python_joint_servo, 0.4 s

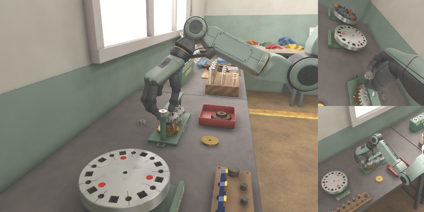R joints -4 17 98 24 -87 -38, 630 141 124, 0 0 -100, 68 73 0, 36, tips 19 28 148, 31 83 150, 8 84 150, -13 49 79. Torso joints 743. Base. Camera 417 767 395, 32 -87 -37, -94 -34 -1
arm.servo_j([-0.077, 0.302, 1.715, 0.422, -1.514, -0.662])
arm.gripper.move(0.036)
arm.move_thumb(0.019, 0.028, 0.148)
arm.move_index(0.031, 0.083, 0.150)
arm.move_middle(0.008, 0.084, 0.150)
arm.move_ring(-0.013, 0.049, 0.079)
torso.move(0.743)
base.move(0.000, 0.000, 0.000)

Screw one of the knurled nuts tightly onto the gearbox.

arm.servo_j([-0.079, 0.299, 1.710, 0.421, -1.506, -0.663])
arm.gripper.move(0.023)
arm.move_thumb(0.020, 0.035, 0.149)
arm.move_index(0.031, 0.076, 0.150)
arm.move_middle(0.008, 0.076, 0.150)
